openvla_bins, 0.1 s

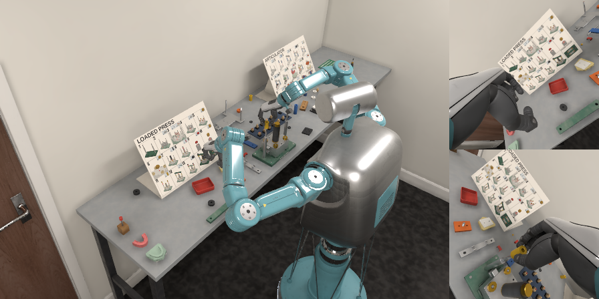R 199 -125 1940, -2 75 66, -94 -24 25, 11, tips 15 33 124, 24 60 125, 6 58 125. L -42 54 1630, 0 77 64, 75 43 -51, 20, tips 17 -23 106, 17 -71 107, 7 -44 74. Base. Camera 1388, 0 -76 -64

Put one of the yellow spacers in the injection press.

128 130 130 128 128 128 0 128 128 128 128 128 128 128 128 128 128 128 128 128 128 128 52 128 128 128 128 128 128 128 128 128 128 128 128
